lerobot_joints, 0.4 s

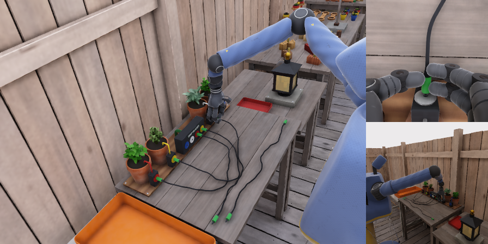R joints 114 28 -124 94 -67 20 54, 832 -180 903, -1 0 -100, -17 99 0, 3, tips 0 -15 159, 15 8 162, -15 13 160. Torso joints 608. Base. Camera -112 859 1913, 63 -52 -58, -70 -71 -12
{"j1.pos": 114.5, "j2.pos": 27.9, "j3.pos": -124.2, "j4.pos": 93.9, "j5.pos": -66.7, "j6.pos": 20.0, "j7.pos": 53.7, "grip.pos": 2, "thumb_x.pos": 0.0, "thumb_y.pos": -14.7, "thumb_z.pos": 158.7, "index_x.pos": 15.2, "index_y.pos": 8.4, "index_z.pos": 161.7, "middle_x.pos": -15.2, "middle_y.pos": 13.5, "middle_z.pos": 160.1, "t1.pos": 608.4, "forward.pos": 0.0, "left.pos": 0.0, "turn_left.pos": 0.0}

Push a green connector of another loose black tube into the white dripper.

{"j1.pos": 114.2, "j2.pos": 27.1, "j3.pos": -124.2, "j4.pos": 92.3, "j5.pos": -66.9, "j6.pos": 20.5, "j7.pos": 53.0, "grip.pos": 0, "thumb_x.pos": 0.0, "thumb_y.pos": 12.1, "thumb_z.pos": 138.7, "index_x.pos": 15.2, "index_y.pos": -16.6, "index_z.pos": 143.8, "middle_x.pos": -15.2, "middle_y.pos": -8.7, "middle_z.pos": 146.0, "t1.pos": 608.3, "forward.pos": 0.0, "left.pos": 0.0, "turn_left.pos": 0.0}
